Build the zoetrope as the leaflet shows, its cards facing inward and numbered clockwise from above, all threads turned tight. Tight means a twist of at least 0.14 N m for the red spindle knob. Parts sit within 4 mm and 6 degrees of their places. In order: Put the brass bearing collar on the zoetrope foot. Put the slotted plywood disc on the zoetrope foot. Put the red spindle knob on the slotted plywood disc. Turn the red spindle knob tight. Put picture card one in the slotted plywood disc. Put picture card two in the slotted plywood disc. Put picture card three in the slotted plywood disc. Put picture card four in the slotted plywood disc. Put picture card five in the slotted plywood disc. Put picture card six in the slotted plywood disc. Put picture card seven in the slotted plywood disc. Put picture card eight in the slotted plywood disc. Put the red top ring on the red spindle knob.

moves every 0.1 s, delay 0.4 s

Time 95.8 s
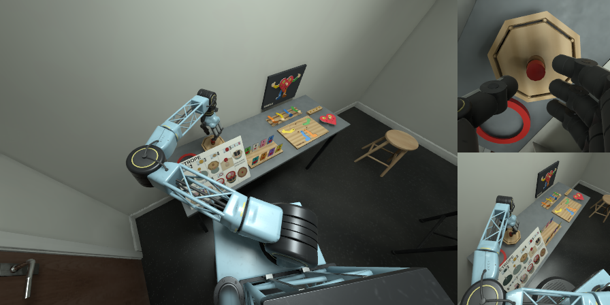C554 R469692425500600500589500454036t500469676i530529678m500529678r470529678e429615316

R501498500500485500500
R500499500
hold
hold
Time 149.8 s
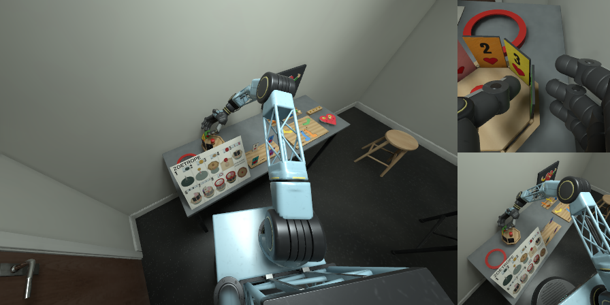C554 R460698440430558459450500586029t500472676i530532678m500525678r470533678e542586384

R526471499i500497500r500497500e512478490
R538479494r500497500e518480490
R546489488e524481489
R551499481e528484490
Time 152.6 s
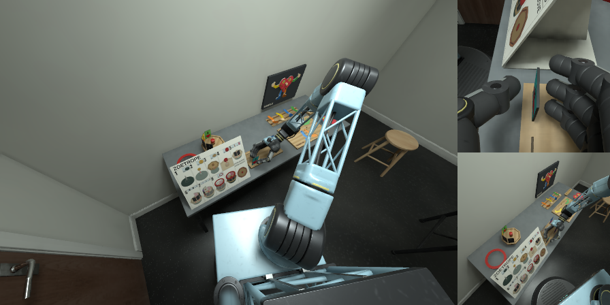C554 R542709389429557459450500586030t500472676i530526678m500525678r470526678e591567365

R499500500
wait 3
Rt500517499m500489499
hold
Rm500489499
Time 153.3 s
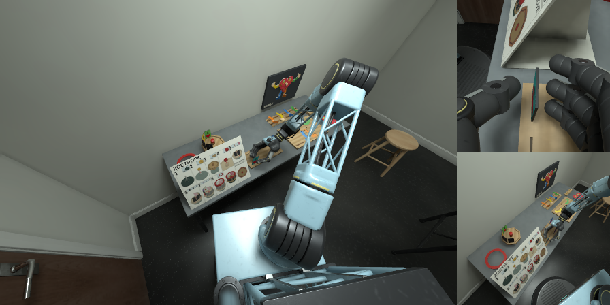C554 R542709389429557459450500586030t500472676i530526678m500525678r470526678e590566365

Rm500489498
Rm500491498
Rt500502500m500492498
Rt500503499m500489497
Rt500505498m500488496
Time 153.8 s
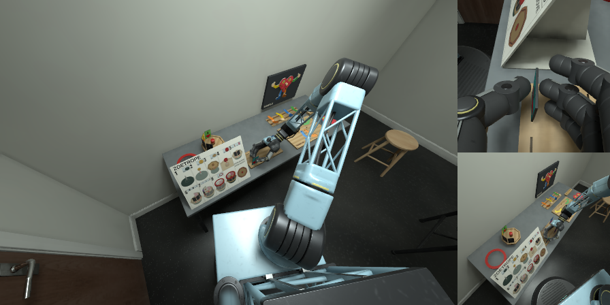C554 R542709389429557459450500586006t500486675i530526678m500515677r470526678e590566365

Rt500507498m500487496
Rt500509497m500485494
Rt500510496m500484492
Rt500512495m500485492
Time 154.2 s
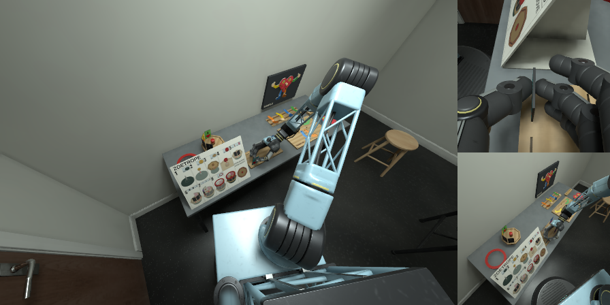C554 R542709389429557459450500586000t500487676i530526678m500510677r470526678e590566365

R500499500
R500494500
R500488500
R500484500
R498483501
R493481506500502500500
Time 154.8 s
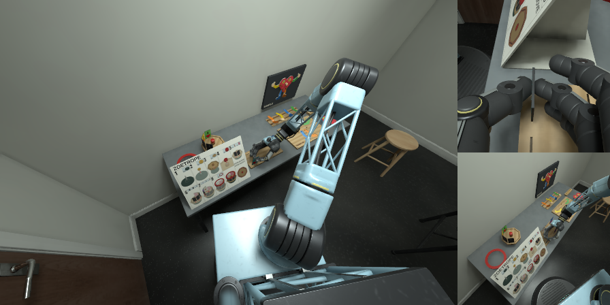C554 R542709389429557459450500586000t500488676i530526678m500509677r470526678e590566365

R486479514500504500500
R476479523500507499500
R469481530500511499500
R464484535500513498500
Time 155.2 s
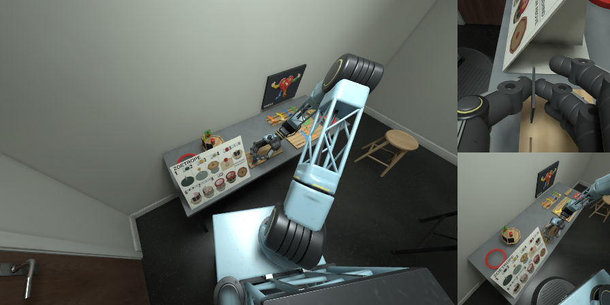C554 R542704389429557459450500586000t500488676i530526678m500509677r470526678e589562362

R463488536501514498500
R462490537501514498500
R460491536501514499500e482494502
R460492535501514499500
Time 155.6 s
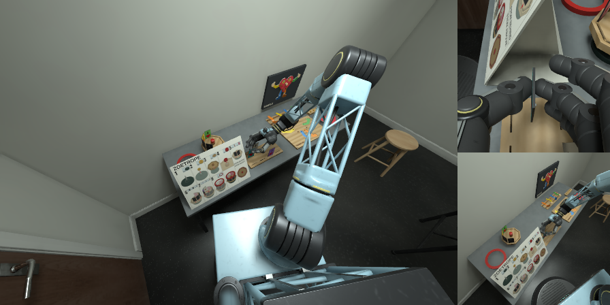C554 R535696396427558464456501590000t500488676i530526678m500509677r470526678e585556360

R459493535501514499500
R459493535501515498500
R458493534501515498500
R457494533500514498500
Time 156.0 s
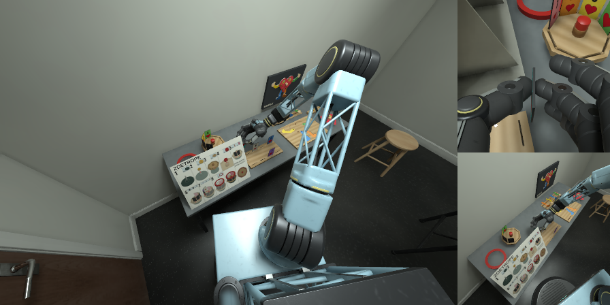C554 R517690413423561480476501597000t500488676i530526678m500509677r470526678e578553361

R457495533500514498500
R456497531501515498500
R456499528501515498500
R460504522500512499500
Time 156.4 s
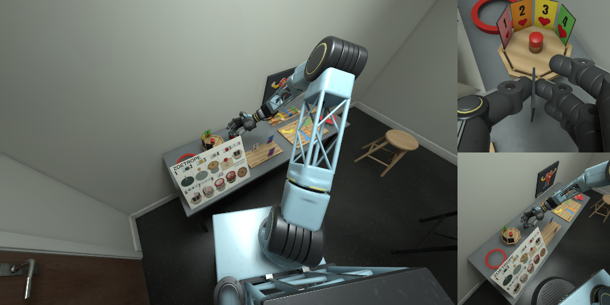C554 R500687428422563495495502600000t500488676i530526678m500509677r470526678e570552363

R466508515500509499500e483506508
R478512503e491506506
R489513494e499505504
R497510493501501500500
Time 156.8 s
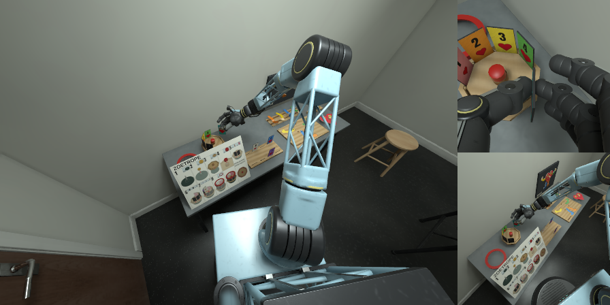C554 R484686440424565508513502599000t500488676i530526678m500509677r470526678e561552365

hold
hold
hold
R500500500
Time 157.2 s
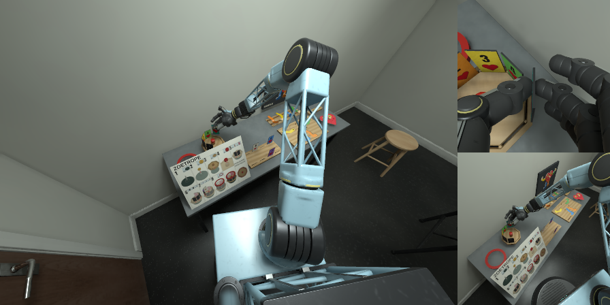C554 R472690444426566515522503597000t500488676i530526678m500509677r470526678e556555368

hold
R499500499
R496501498500500499500
R496501497
R497502497
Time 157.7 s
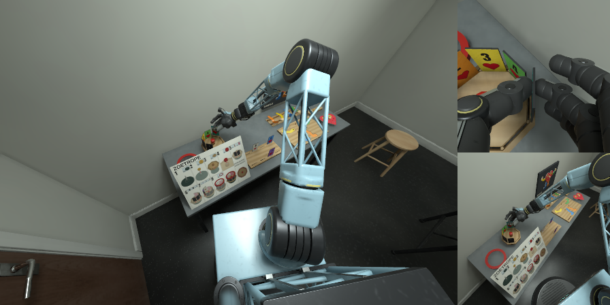C554 R472691443426566516523502597000t500488676i530526678m500509677r470526678e557555368

R500503498
R500504499500499500500
R500504499
R500504499
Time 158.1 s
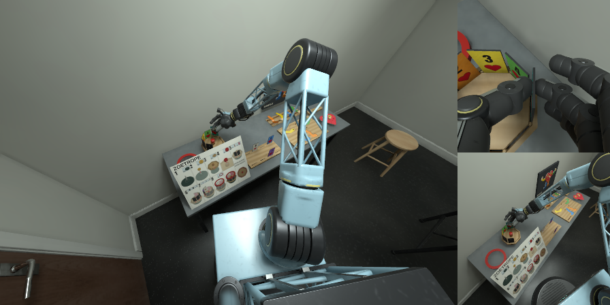C554 R471692442427566516523502597000t500488676i530526678m500509677r470526678e556555368

R500503500
R498502500
R497501501500499500500
R496501501500496500500
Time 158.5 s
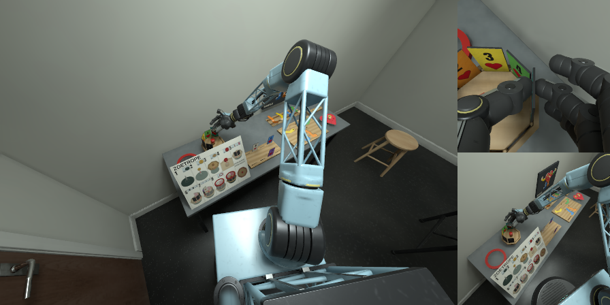C554 R470693441427566516522502598000t500488676i530526678m500509677r470526678e556556368

R496501501500493500500
R496502500501492501500
R497503500501491503500
R498506500501490505500
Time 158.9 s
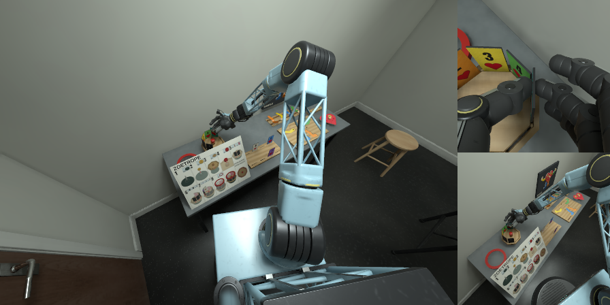C554 R470694441427566515522502598000t500488676i530526678m500509677r470526678e556557369

R497508500501489506500
R496508500501487506500
R495505500500485505500
R492503501500484503500
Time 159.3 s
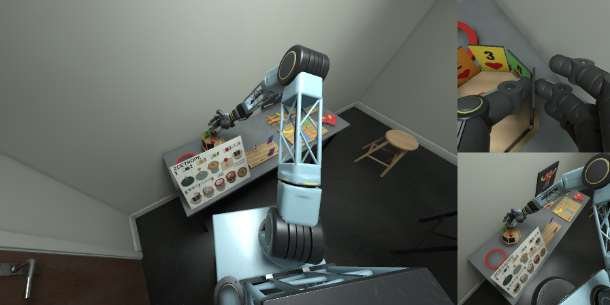C554 R468695442424564506509501600000t500488676i530526678m500509677r470526678e554560372

R489501500500483501500
R489500499500483500500
R489500499500483500500
R490500498500482500500
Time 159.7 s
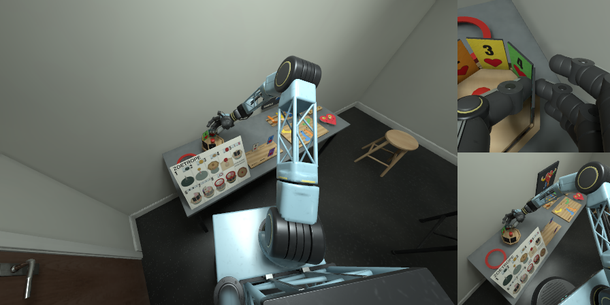C554 R466697441419558492490500599000t500488676i530526678m500509677r470526678e555569377

R490500498500484500500
R492500498499487500500
R495500498499491500500
hold
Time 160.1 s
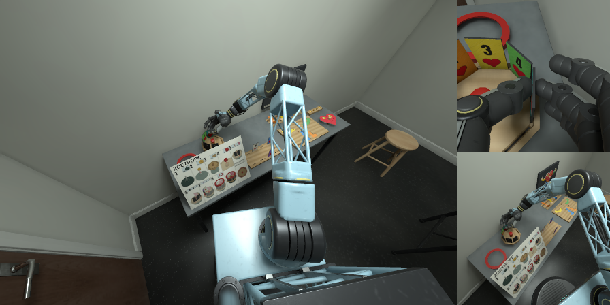C554 R463698441423558475469500595000t500488676i530526678m500509677r470526678e548577381

hold
hold
hold
Rt500501500m500498499
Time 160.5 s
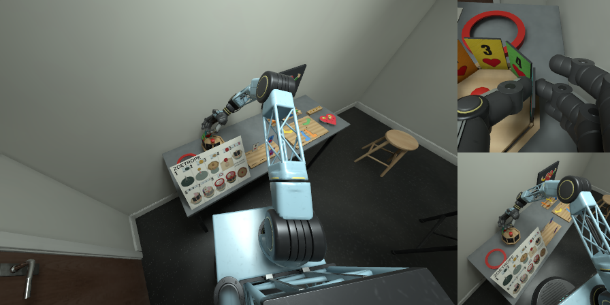C554 R460698439429558460450500587000t500488676i530526678m500509677r470526678e541584384

Rt500499500m500499500
Ri500501500m500501500r500501500
hold
Rt500499500i500502500r500502500
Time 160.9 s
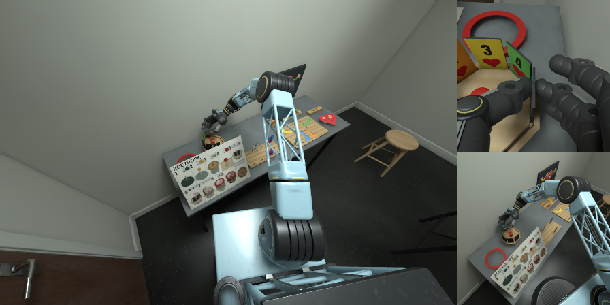C554 R460698439429558459450500587000t500488676i530526678m500509677r470526678e541585384

Ri500502500m500501500r500502500
Rt500494500i500505500m500505500r500505500
Rt500488499i500506500m500513500r500506500
Ri500504500m500511501r500504500
Rt500492500i500501500
Ri500499500r500499500
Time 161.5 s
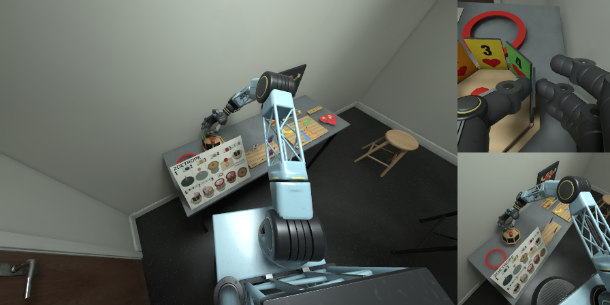C554 R460698440429558460451500587002t500486676i530527678m500511677r470527678e541584384

Ri500498500r500498500
Ri500497500m500501500r500497500
Ri500497500r500497500
Ri500497500r500497500
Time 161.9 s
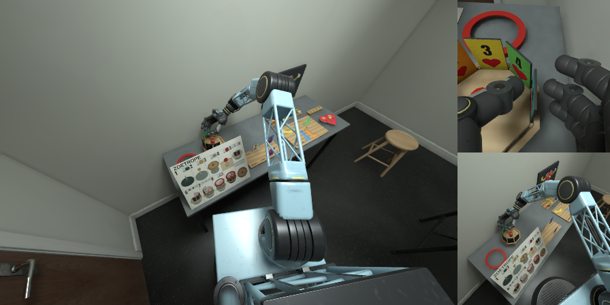C554 R460698439429558460451500587023t500476675i530532678m500522678r470532678e541585384

Ri500497500r500497500
R499494500i500497500r500497500
R499483500i500497500r500497500
R502477501i500497500r500497500
R506477504r500497500e499486494
R513483510
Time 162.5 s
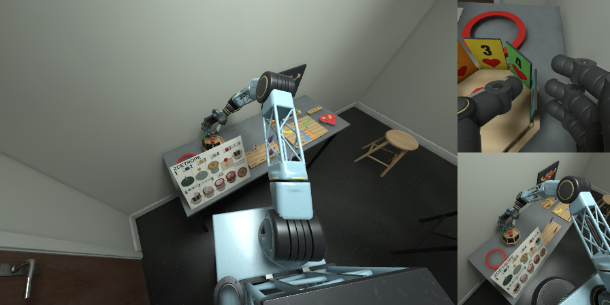C554 R460698439429558460451500587026t500475676i530528678m500524678r470528678e541585384

R523487517i500499500
R537491520
R546495519
R551498513
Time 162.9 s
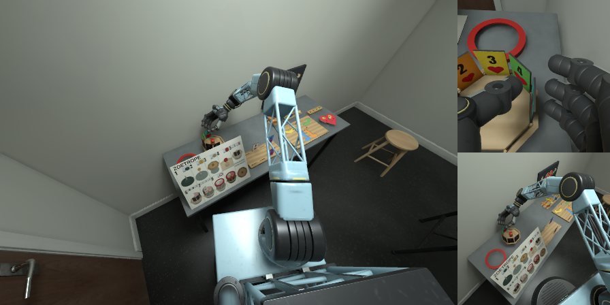C554 R461689441429558460451500587026t500475676i530524678m500524678r470524678e541579382

R554502505
R555504498
R555506494500499500500
R554506493
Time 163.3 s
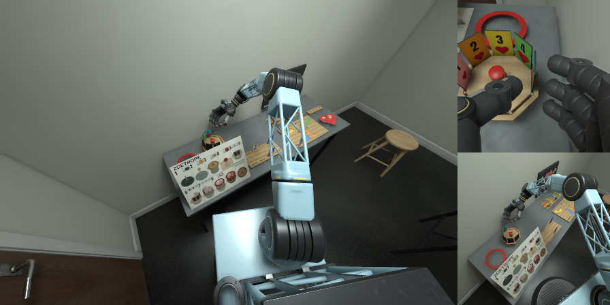C554 R474686447429558460451500587026t500475676i530524678m500524678r470523678e546581382

R554506492
R554506493e523501496
R555506494
R554506495
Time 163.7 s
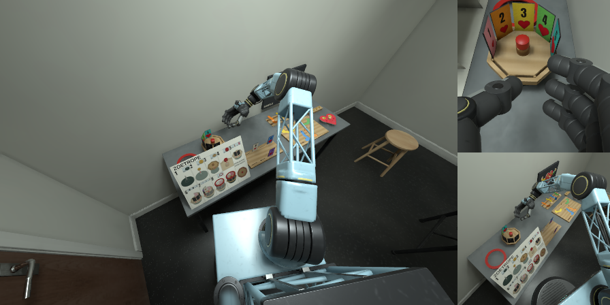C554 R499688448429558460450500587026t500475676i530524678m500524678r470523678e558581382

R554507495
R554507495499499500500
R554508494
R554507494
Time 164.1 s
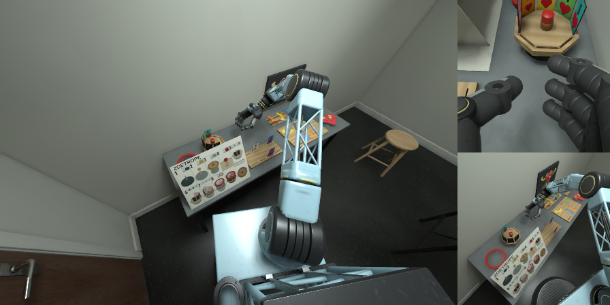C554 R519690445429558460450499587026t500475676i530524678m500524678r470523678e569581380

R554508491
R553508491
R553509489
R548511489e519513497
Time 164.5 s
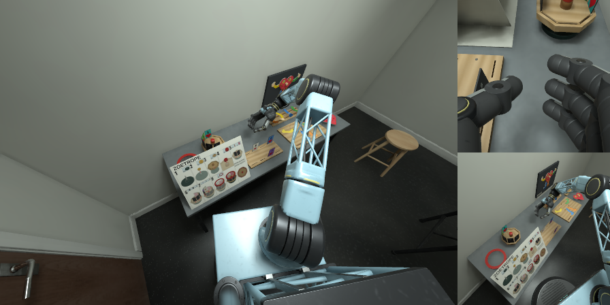C554 R541693443429558459450500586026t500475676i530524678m500524678r470523678e580585378

R539514489
R525516492
R513518496
R504520499
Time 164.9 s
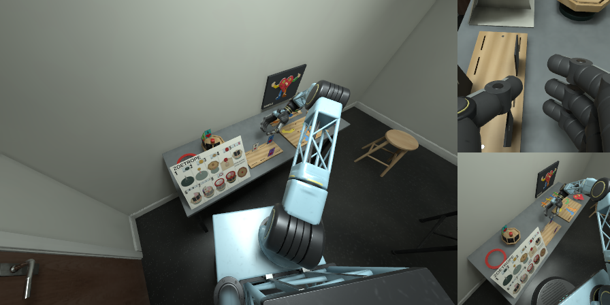C554 R566696439429557459450500587026t500475676i530524678m500524678r470523678e590589376

R499521500
R499516500
R499508500
hold
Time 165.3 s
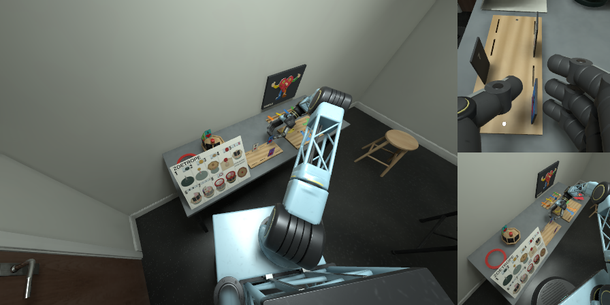C554 R576703436429557459450500586026t500475676i530524678m500524678r470523678e595595375

hold
hold
Rt500515499m500488498
hold
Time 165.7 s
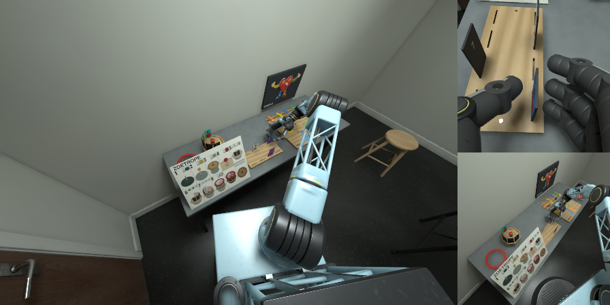C554 R576709436429557459450500586026t500475676i530524678m500524678r470523678e596600376

Rm500488498
Rm500490498
hold
Rt500503499m500490497
Rt500505499m500488496
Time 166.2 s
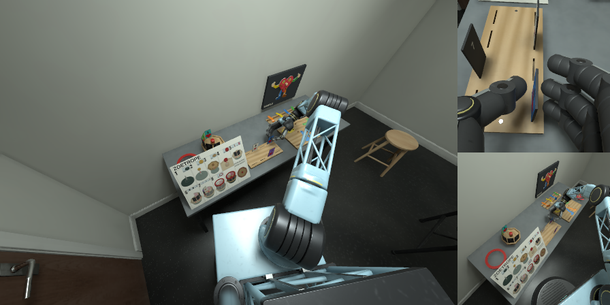C554 R575709436429558459450500586016t500480676i530524678m500519678r470523678e596600376

Rt500506498m500487496
Rt500508497m500486495
Rt500510496m500485493
Rt500512495m500485492
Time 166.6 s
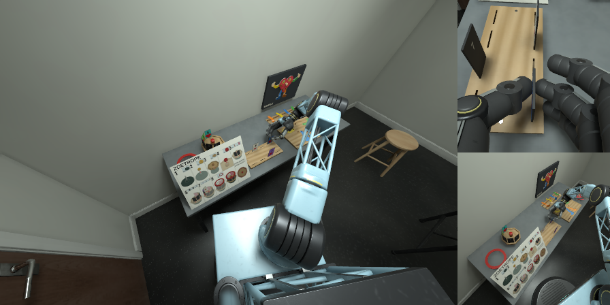C554 R575709436429558459450500586000t500488675i530524678m500510677r470523678e596600376

hold
R500499500
R500494500
R500488500
R500484500
